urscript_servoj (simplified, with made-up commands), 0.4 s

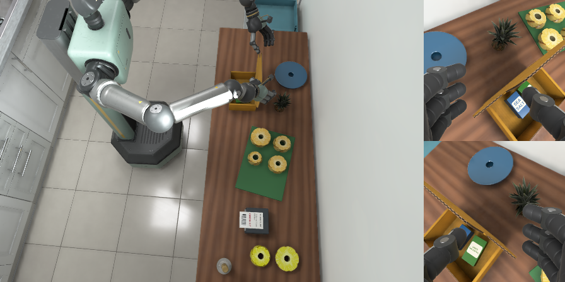R joints 110 35 -113 74 -37 23 -164, 765 -125 255, 43 54 -72, 67 -73 -15, 62, tips 0 -40 145, 23 39 146, 0 39 146, -23 39 146. L joints 109 33 -111 73 -39 23 -165, 766 115 254, 42 -54 -73, -67 -72 16, 62, tips 0 40 145, 23 -39 146, 0 -39 147, -23 -39 147. Torso joints 678. Base. Camera 574 -806 1333, -3 36 -93, 100 5 -1
right: servoj([1.9255, 0.6069, -1.9717, 1.2960, -0.6420, 0.4081, -2.8667])
right: rq_move(130)
right: set_thumb([0.000, -0.040, 0.145])
right: set_index([0.023, 0.039, 0.146])
right: set_middle([0.000, 0.039, 0.146])
right: set_ring([-0.023, 0.039, 0.146])
left: servoj([1.9037, 0.5836, -1.9327, 1.2690, -0.6796, 0.4068, -2.8824])
left: rq_move(130)
left: set_thumb([0.000, 0.040, 0.145])
left: set_index([0.023, -0.039, 0.146])
left: set_middle([0.000, -0.039, 0.147])
left: set_ring([-0.023, -0.039, 0.147])
set_torso([0.678])
set_base([0.000, 0.000, 0.0000])

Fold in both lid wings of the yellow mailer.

right: servoj([1.9084, 0.6004, -1.9710, 1.2978, -0.6300, 0.3933, -2.8647])
right: rq_move(129)
right: set_thumb([0.000, -0.041, 0.145])
right: set_index([0.023, 0.039, 0.147])
right: set_middle([0.000, 0.039, 0.147])
right: set_ring([-0.023, 0.039, 0.147])
left: servoj([1.8879, 0.5795, -1.9326, 1.2738, -0.6674, 0.3915, -2.8801])
left: rq_move(129)
set_base([0.000, 0.000, 0.0004])
